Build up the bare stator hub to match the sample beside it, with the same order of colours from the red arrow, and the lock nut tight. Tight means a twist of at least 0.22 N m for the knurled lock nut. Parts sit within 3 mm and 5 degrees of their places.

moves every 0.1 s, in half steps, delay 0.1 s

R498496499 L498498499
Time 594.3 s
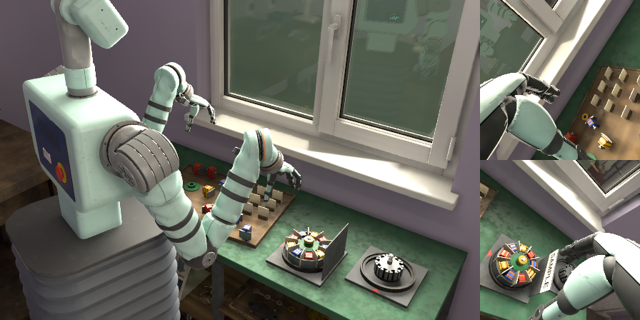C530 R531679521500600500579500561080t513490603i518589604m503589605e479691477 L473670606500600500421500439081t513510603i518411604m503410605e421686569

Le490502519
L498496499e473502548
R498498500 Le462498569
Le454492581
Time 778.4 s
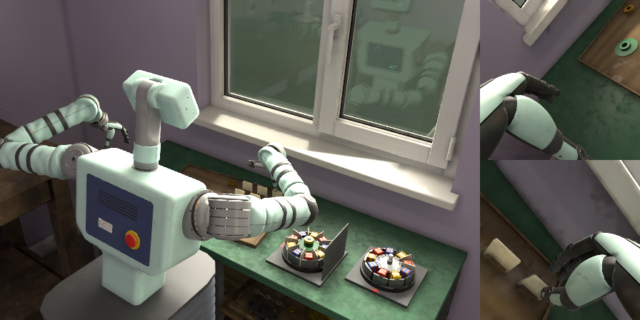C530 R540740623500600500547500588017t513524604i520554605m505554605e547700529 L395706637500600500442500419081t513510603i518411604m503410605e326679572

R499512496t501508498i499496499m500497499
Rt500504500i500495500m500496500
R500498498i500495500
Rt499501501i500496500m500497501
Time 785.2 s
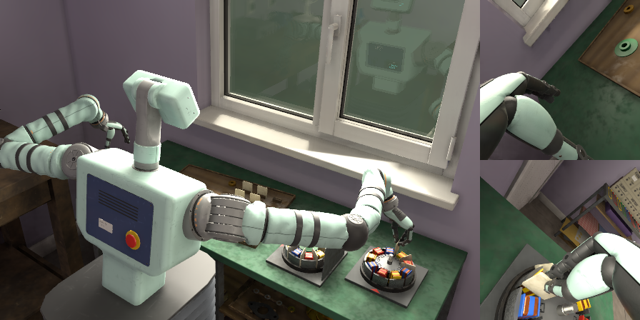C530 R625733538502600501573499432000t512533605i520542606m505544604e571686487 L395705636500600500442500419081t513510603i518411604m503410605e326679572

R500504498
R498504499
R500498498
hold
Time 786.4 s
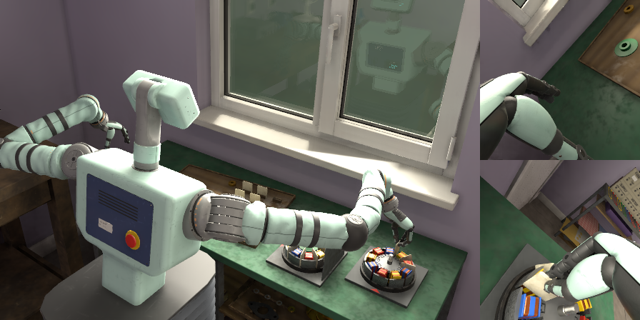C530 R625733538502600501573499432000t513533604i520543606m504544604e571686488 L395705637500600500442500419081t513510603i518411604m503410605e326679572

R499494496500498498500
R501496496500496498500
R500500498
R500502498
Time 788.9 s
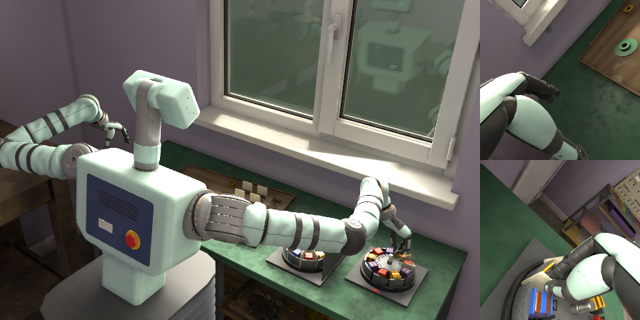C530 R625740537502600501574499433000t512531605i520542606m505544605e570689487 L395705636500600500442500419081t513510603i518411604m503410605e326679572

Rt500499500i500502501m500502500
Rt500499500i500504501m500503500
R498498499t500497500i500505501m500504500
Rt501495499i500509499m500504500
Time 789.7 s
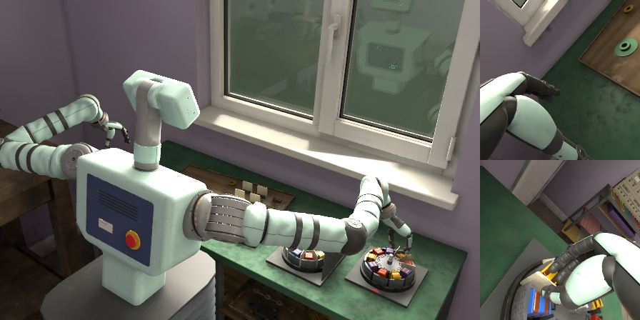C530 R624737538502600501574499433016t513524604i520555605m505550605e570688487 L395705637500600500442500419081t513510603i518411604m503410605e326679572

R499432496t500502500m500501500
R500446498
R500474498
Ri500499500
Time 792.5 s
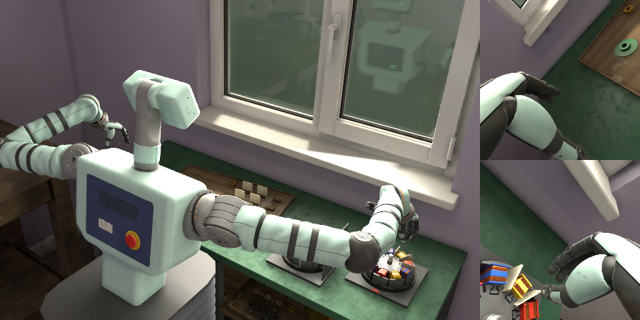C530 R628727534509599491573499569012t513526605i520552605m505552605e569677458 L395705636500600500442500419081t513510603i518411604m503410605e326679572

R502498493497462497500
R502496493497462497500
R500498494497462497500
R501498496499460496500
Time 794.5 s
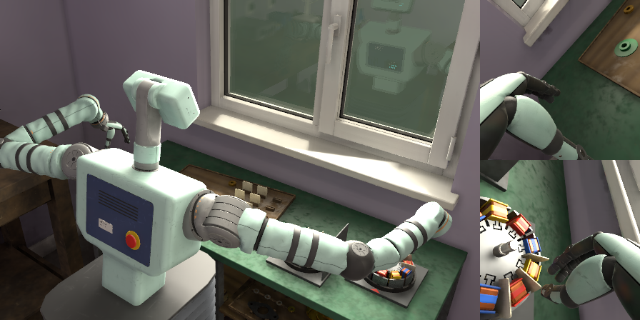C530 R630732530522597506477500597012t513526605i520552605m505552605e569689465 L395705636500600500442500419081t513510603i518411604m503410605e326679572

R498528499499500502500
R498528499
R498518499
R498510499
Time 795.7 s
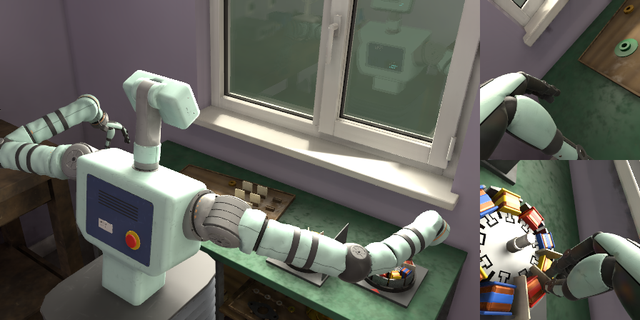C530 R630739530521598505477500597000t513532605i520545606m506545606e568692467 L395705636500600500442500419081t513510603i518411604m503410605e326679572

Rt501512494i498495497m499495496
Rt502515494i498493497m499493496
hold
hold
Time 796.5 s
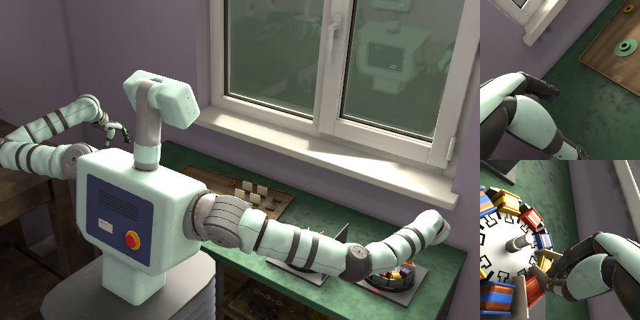C530 R630738530521598505477500597000t513534604i519545605m505544605e569691467 L395705636500600500442500419081t513510603i518411604m503410605e326679572

R500492498498500507500
R501496498499500511500
R504496499497500513500
R504496501497500513500
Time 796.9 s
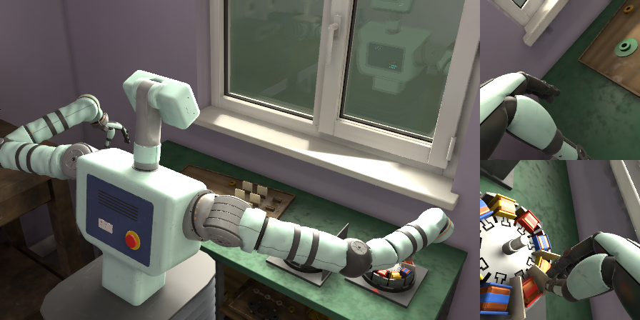C530 R631737530513599503477500597000t513534604i519545605m505544605e570690472 L395705636500600500442500419081t513510603i518411604m503410605e326679572

R502498501497500513500
R502498500495500514500
R504498499495502512500
R502498500497500511500
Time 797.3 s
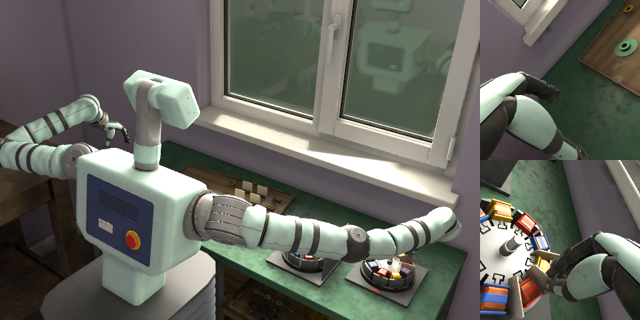C530 R632738531503600501478500597000t513534604i519545605m505544605e571688483 L395705636500600500442500419081t513510603i518411604m503410605e326679572

R500496500498500509500
R496496499497500505500e497468563
R494500500e497488528
R494504500e499508496
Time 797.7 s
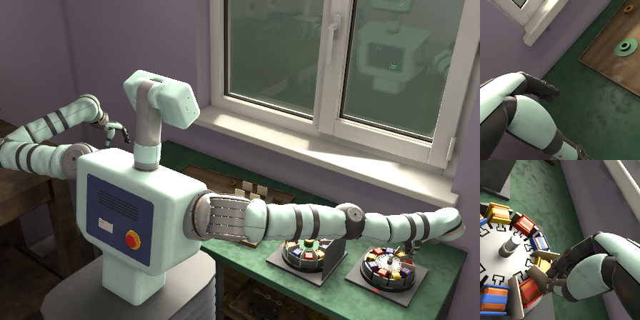C530 R631738531499600500477500597000t513534604i519545605m505544605e570682495 L395706637500600500442500419081t513510603i518411604m503410605e326679572

Re500510490
R497500497
hold
hold
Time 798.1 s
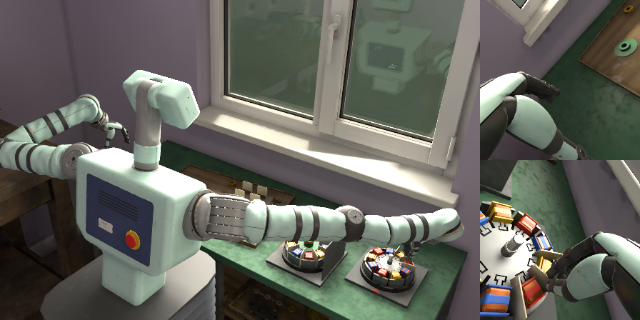C530 R631739531499600499477500597000t513534604i519545605m505544605e570684493 L395705636500600500442500419081t513510603i518411604m503410605e326679572

Rt501510497i499495498m500495498
Rt500503499i500498499m500498499
Rt500499500i500501500m500501500
Ri500502500
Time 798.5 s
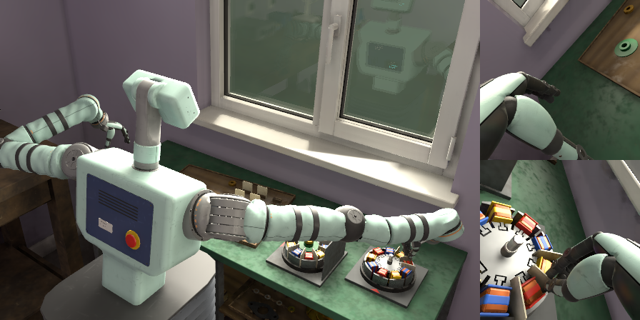C530 R631739531499600499477500597000t512533604i520545605m505545605e570684493 L395705636500600500442500419081t513510603i518411604m503410605e326679572

Rt500499500i500502500m500502500
Rt500498500i500503500m500503500
Rt500497500i500503500m500504500
R498492499i500503500
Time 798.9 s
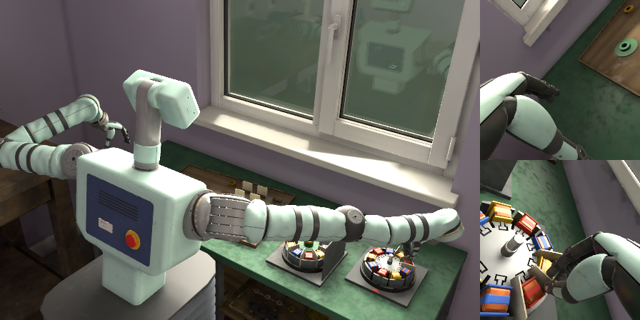C530 R631739531499600499477500597004t512531604i520548605m505548605e570684493 L395705636500600500442500419081t513510603i518411604m503410605e326679572

R498476499t500497500e504498483
R498460499i500502500m500502500e505498464
R495454497
R495454497
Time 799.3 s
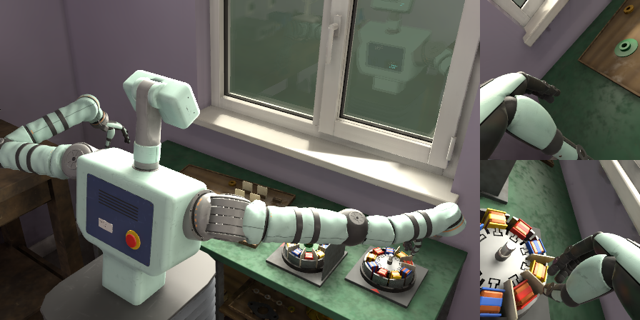C530 R631732531499600499477501597010t512528604i520551605m505551605e571683487 L395705636500600500442500419081t513510603i518411604m503410605e326679572

R498470499
hold
hold
hold
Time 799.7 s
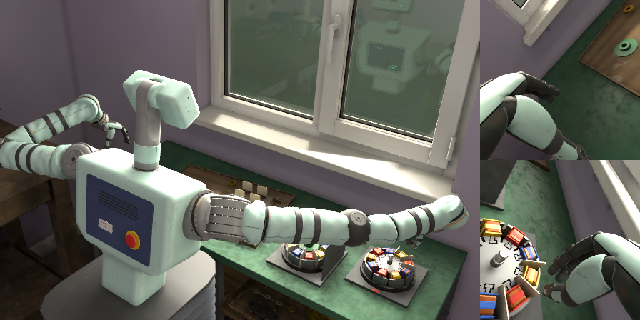C530 R631729531499600499477501597010t512528604i520551605m505551605e572682486 L395705636500600500442500419081t513510603i518411604m503410605e326679572

hold
R497476497
R498454499t501496500i500503500m500503500
R496436499i500504500
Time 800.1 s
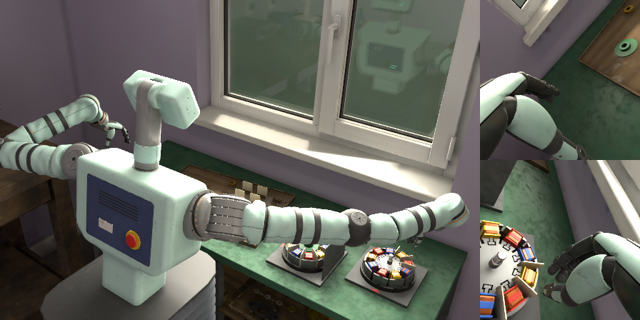C530 R632725531499600499477501597011t512527604i520551605m505552605e572680485 L395705636500600500442500419081t513510603i518411604m503410605e326679572

R496428499
R496450499
R497480497
hold
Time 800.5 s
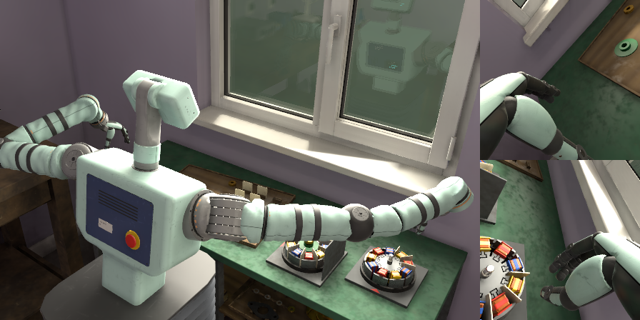C530 R631715531499600499477501597017t513524604i520555605m505554605e572676484 L395705636500600500442500419081t513510603i518411604m503410605e326679572

hold
R498498500
R493496506498500500500
R486496520495502503500
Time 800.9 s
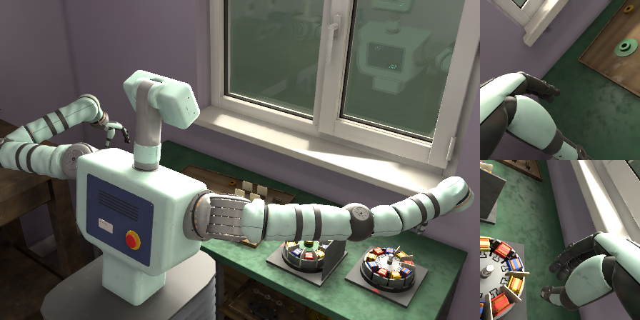C530 R631715531499600499477501597017t513524604i520555605m505554605e572676484 L395705636500600500442500419081t513510603i518411604m503410605e326679572

R475498539487506505500
R460500562481510507500
R446498581477512508500
R432496597473516507500
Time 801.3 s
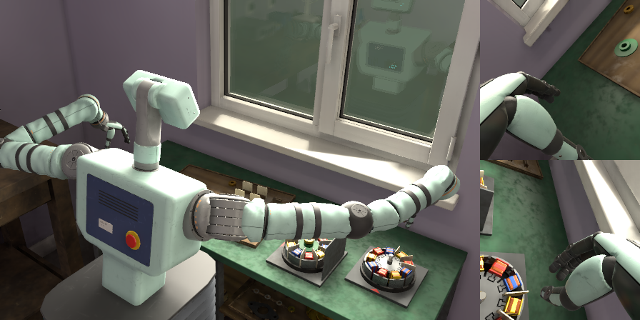C530 R623715544493599485484513598017t513524604i520555605m505554605e572676489 L395705636500600500442500419081t513510603i518411604m503410605e326679572

R414494610469522501500
R398494618470526495500
R381492625475528490500
R364490625482530484500
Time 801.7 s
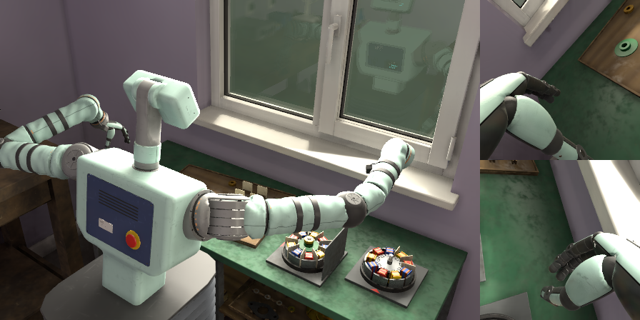C530 R601715570491593465502535594017t513524604i520555605m505554605e570676501 L395705636500600500442500419081t513510603i518411604m503410605e326679572

R350490618490532478500
R337492607502532477500
R329494592511530479500
R329494576520528481500
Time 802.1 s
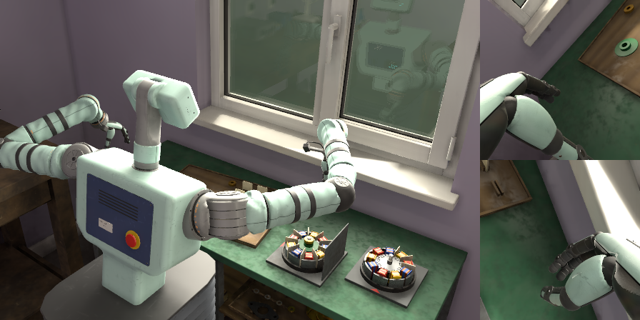C530 R566714594500594465530534589017t513524604i520555605m505554605e565673515 L395706637500600500442500419081t513510603i518411604m503410605e326679572

R333496556527524485500e472484552
R340498538529518493500e472480546
R354500520529512499500e473484542
R374502507527510501500e476488535
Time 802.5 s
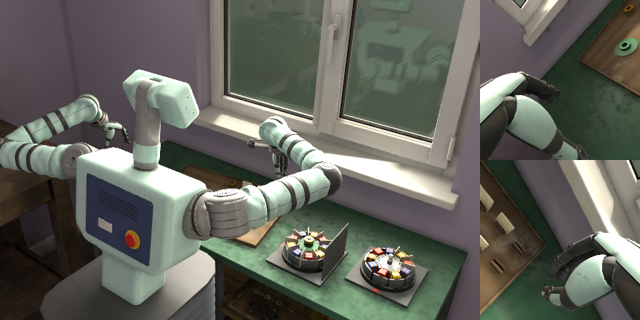C530 R531714604504599484545512589017t513524604i520555605m505554605e559669526 L395706637500600500442500419081t513510603i518411604m503410605e326679572

R396502497524506504500e478490528
R420500493520504505500e483492521
R444500491514502507500e487496516
R469500493
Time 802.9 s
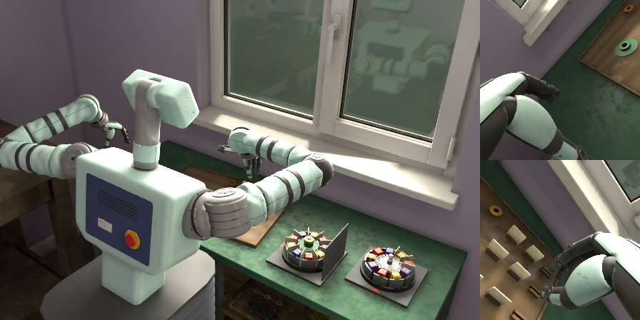C530 R513715604501600499548500588017t513524604i520555605m505554605e555667530 L395706637500600500442500419081t513510603i518411604m503410605e326679572

hold
hold
hold
hold
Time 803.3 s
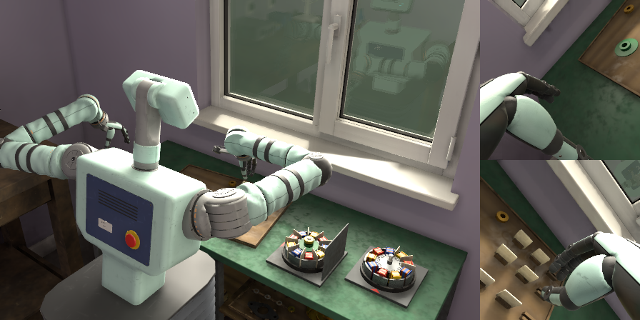C530 R511715604500600500547500588017t513524604i520555605m505554605e554667531 L395706637500600500442500419081t513510603i518411604m503410605e326679572

hold
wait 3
R501520496
R501544496
R501552498
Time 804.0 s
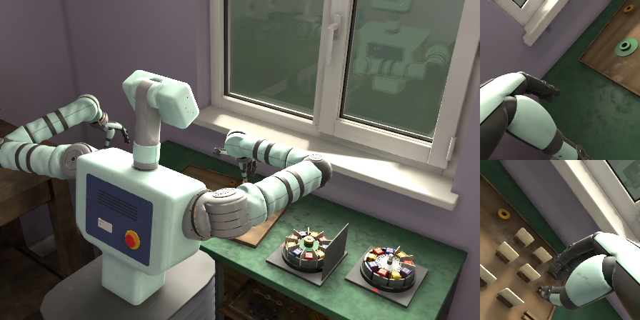C530 R512720604500600499547500588017t513524604i520555605m505554605e554670531 L395706637500600500442500419081t513510603i518411604m503410605e326679572

R501552498502500501500
R501552496
R501546496
R501528496
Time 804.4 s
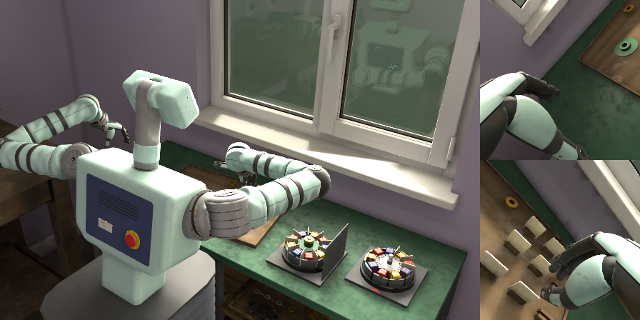C530 R512732604500600500547500588017t513524604i520555605m505554605e554678530 L395706637500600500442500419081t513510603i518411604m503410605e326679572

hold
R500498498
hold
R500500498
R500516498
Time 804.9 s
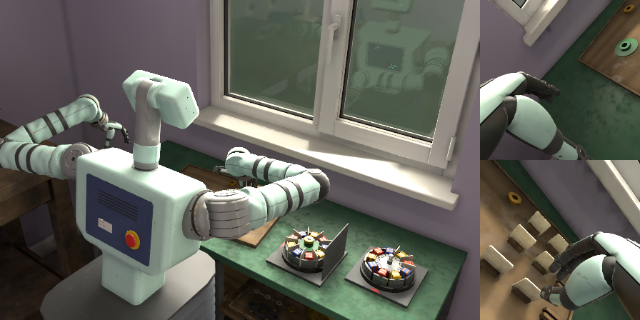C530 R512733604500600500547500588017t513524604i520555605m505554605e554680530 L395706637500600500442500419081t513510603i518411604m503410605e326679572

R498532499
R498536499
R498530499t500502500i500499500m500498500
R500522498i501500500m500499500
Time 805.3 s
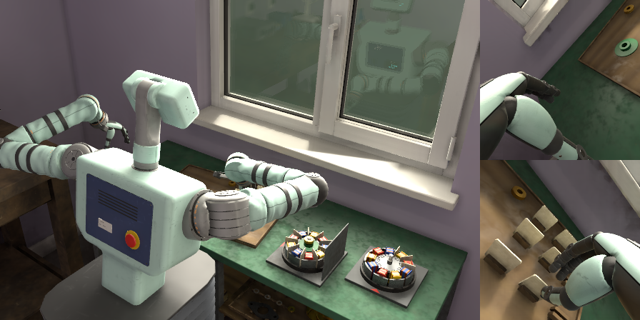C530 R511740604500600500547500588017t513524604i520555605m505554605e553685530 L395706637500600500442500419081t513510603i518411604m503410605e326679572

R501514496t500506499i500498500m500497499
Rt500504500i500497500m500496500
R500498498500498498500i500496500
Rt500502501i500496501m500496501
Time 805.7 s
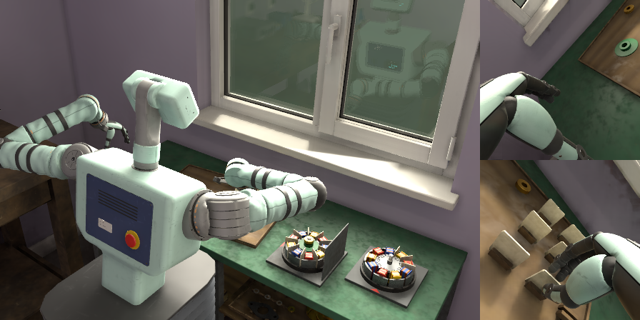C530 R511743604500600500547500588010t513529604i520553605m505551605e552686530 L395706637500600500442500419081t513510603i518411604m503410605e326679572

R500496498500500500500t500503500i500496500m500496500
Rt500504500i500495500m500495500
Rt499505500i500494500m500495500
Ri500495500m500495500
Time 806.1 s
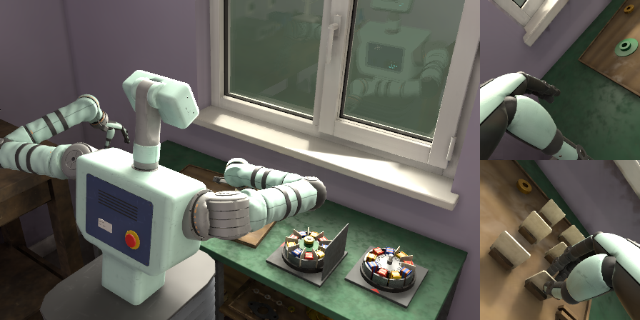C530 R511743604500600500547500588002t513532604i520548605m505546605e552686530 L395706637500600500442500419081t513510603i518411604m503410605e326679572

Rt500501500m500499500
Rt501507497i499498498m499497497
Rt501513495i498496498m499495497
Rt502516493i498495497m499493496
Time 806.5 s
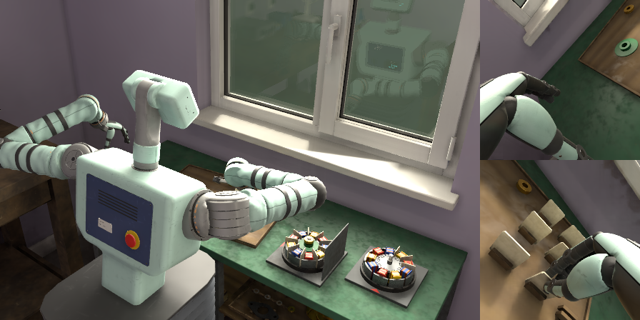C530 R511743604500600500547500588000t513533605i520545605m505545605e552686530 L395706637500600500442500419081t513510603i518411604m503410605e326679572

Rt502514494i499494497
Ri499493497m500492496
Rt501513495
R499484496
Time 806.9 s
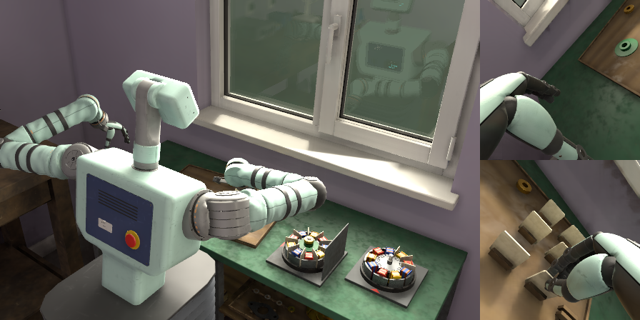C530 R511743604500600500547500588000t513534604i520545605m506545605e552686530 L395706637500600500442500419081t513510603i518411604m503410605e326679572

R499466496
R501446498
R503430497500502500500e507454502
R516422488500506500500e515446494
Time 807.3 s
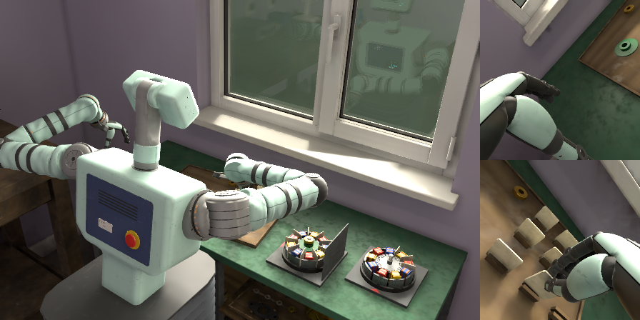C530 R511735604500600500547500588000t513534604i520545605m506544605e554679530 L395706637500600500442500419081t513510603i518411604m503410605e326679572

R532424478500510500500e522448480
R553442466500514500500e532458463
R573460455500520500500
R587480445498524500500
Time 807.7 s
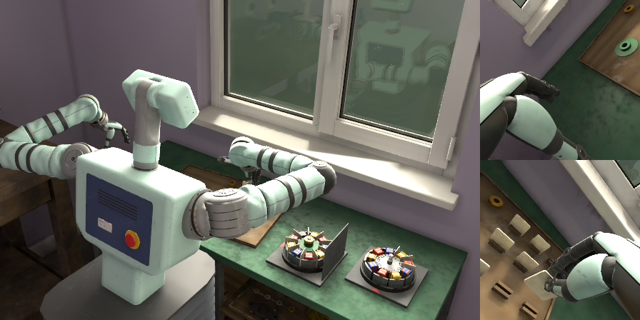C530 R520721599500600501555499584000t513534604i520545605m506544605e561670523 L395706637500600500442500419081t513510603i518411604m503410605e326679572

R597492441498528500500
R598498438500528500500
R596498439500528500500
R596498439498528500500
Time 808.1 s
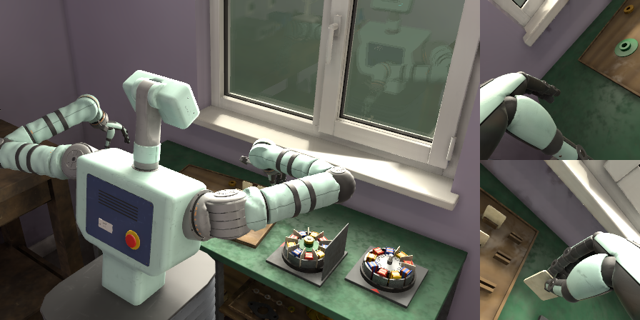C530 R541720586500600501570499571000t513534604i520545605m506544605e569667506 L395706637500600500442500419081t513510603i518411604m503410605e326679572

R596496439498528499500
R597486441500528498500t502514494i499495498
R595474441500526498500
R589462445500526500500
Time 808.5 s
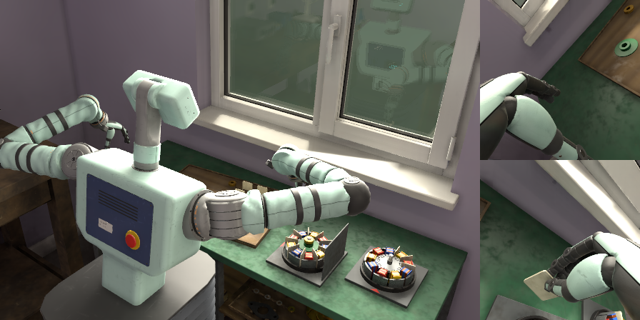C530 R562718574500600501583500555000t513534604i520545605m506544605e572663490 L395706637500600500442500419081t513510603i518411604m503410605e326679572

R585450446500526500500
R585450446500524498500
R589460445498526499500
R593476442498526500500
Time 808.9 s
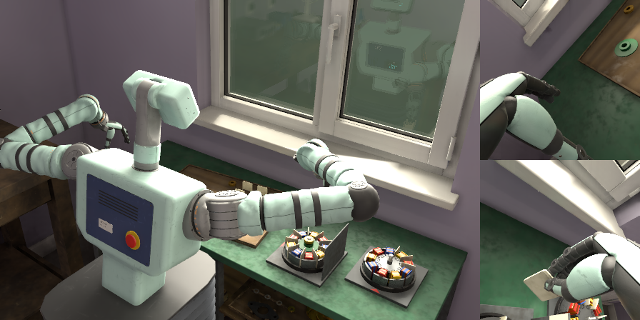C530 R581708562500600501592500538000t514534604i520545605m506544605e571657477 L395705636500600500442500419081t513510603i518411604m503410605e326679572

R595492441500526500500
R595510441500528498500
R591524444500526498500
R575542453500522498500
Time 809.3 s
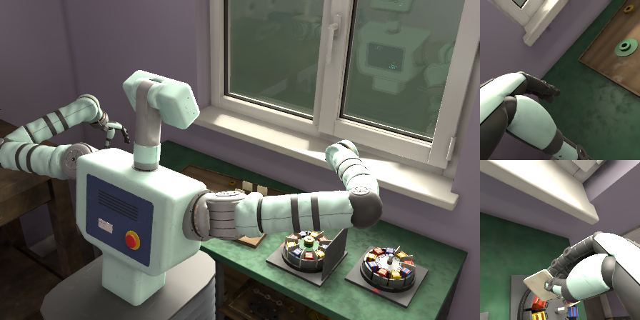C530 R602709549500600500598500519000t514534604i520545605m506544605e571657470 L395705636500600500442500419081t513510603i518411604m503410605e326679572

R559556463500518498500
R543562473500512498500
R530560480501508498500e503520505
R516552488502504500500e502512510
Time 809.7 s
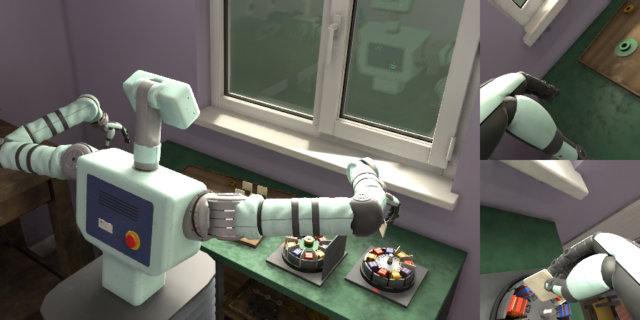C530 R614721542500600500600500507000t514534604i520545605m506544605e571662469 L395705636500600500442500419081t513510603i518411604m503410605e326679572

R503542495500502500500e502512510
R497524497e502512508
hold
hold
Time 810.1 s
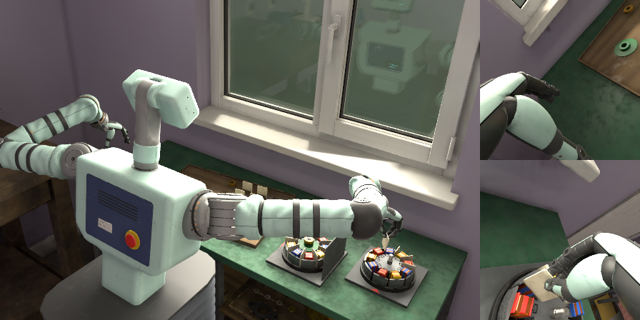C530 R616729541500600500600500505000t514534604i520545605m506544605e571663470 L395705636500600500442500419081t513510603i518411604m503410605e326679572

hold
hold
hold
Rt501513495m498492495
R498496500
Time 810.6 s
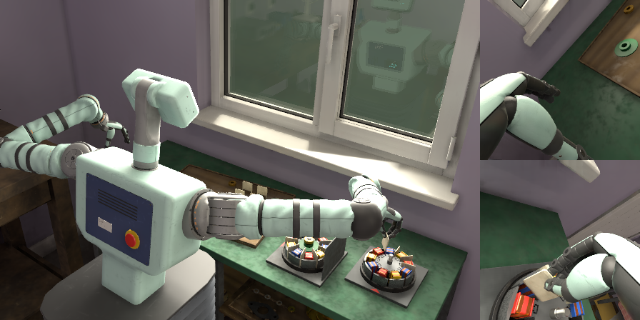C530 R616729541500600500600500505000t514534604i520545605m506544605e571663470 L395705636500600500442500419081t513510603i518411604m503410605e326679572

hold
hold
hold
R500498498501494496500t501514495m500493497
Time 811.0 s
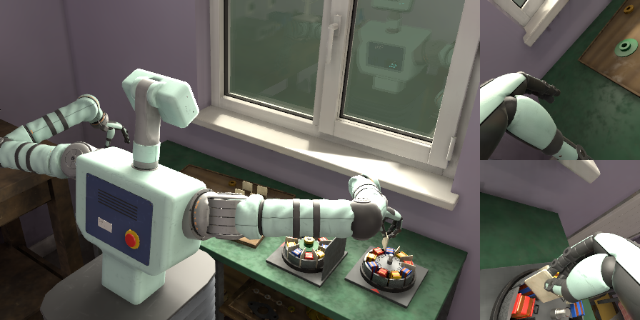C530 R615729541500600500600500505000t514534604i520545605m505544604e571663471 L395705636500600500442500419081t513510603i518411604m503410605e326679572

R498502499500484492500
R498504500500482490500
R498506500500488494500
R500506498
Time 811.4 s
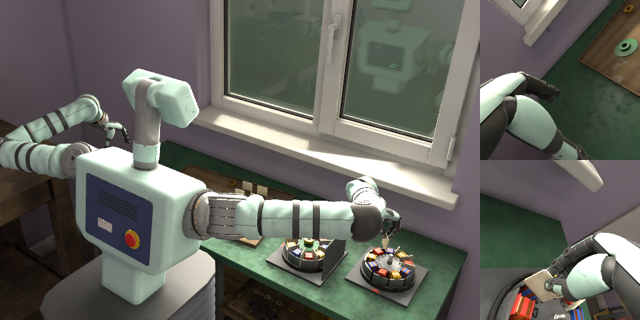C530 R615730542506600500599494516000t514534604i520545605m505544605e571664469 L395705636500600500442500419081t513510603i518411604m503410605e326679572

R500506498
R500504498
R500504498
R498504499
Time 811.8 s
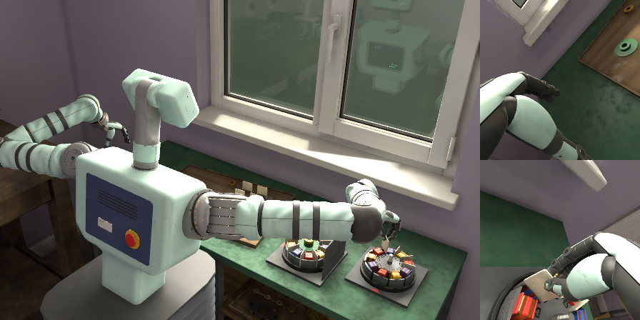C530 R616732541506600500599494516000t514534604i520545605m505544605e571665469 L395705636500600500442500419081t513510603i518411604m503410605e326679572

R498504499
R500504498
R500504498
R500504498
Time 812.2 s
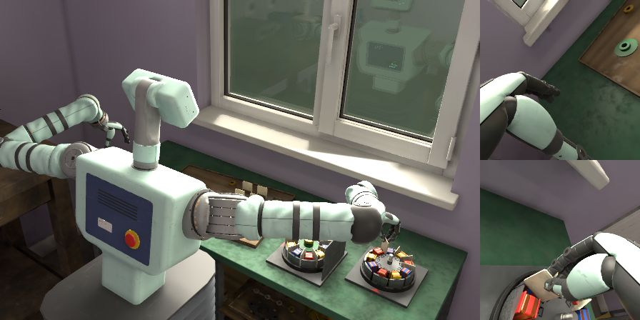C530 R615733542506600500599494516000t514534604i520545605m505544605e571665469 L395705636500600500442500419081t513510603i518411604m503410605e326679572

R500502498
R500502498
R500506498
R500506498
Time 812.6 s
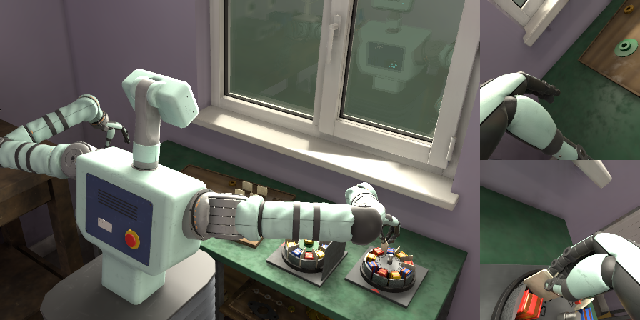C530 R616735541506600500599494516000t514534604i520545605m505544605e572666469 L395705636500600500442500419081t513510603i518411604m503410605e326679572

R498506499
R498506499
R500508498
R500508498
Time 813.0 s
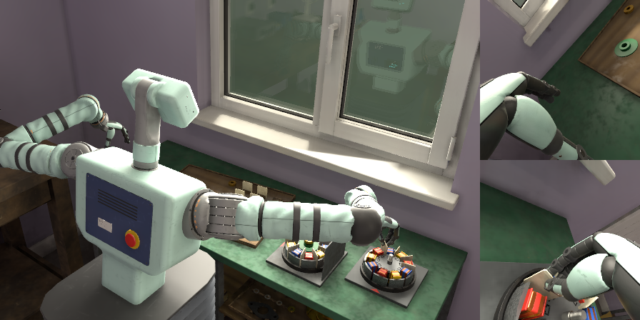C530 R616737541506600500599494516000t514534604i520545605m505544605e572667470 L395705636500600500442500419081t513510603i518411604m503410605e326679572

R500506498
R500506498
R500508498
R500506498
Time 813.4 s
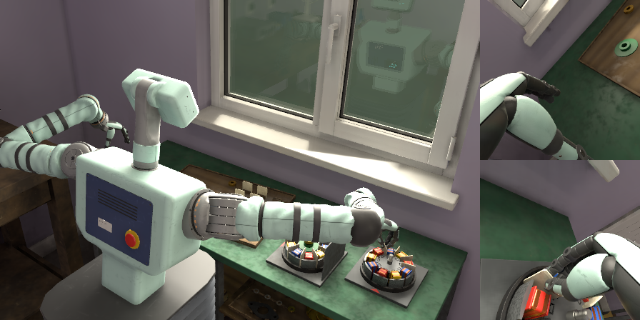C530 R616739541506600500599494516000t514534604i520545605m505544605e572668470 L395705636500600500442500419081t513510603i518411604m503410605e326679572

hold
hold
R499496496t500511496i499496499m499494497
Rt500504499i500498500m500497499
Rt500499500i500501500m500501500
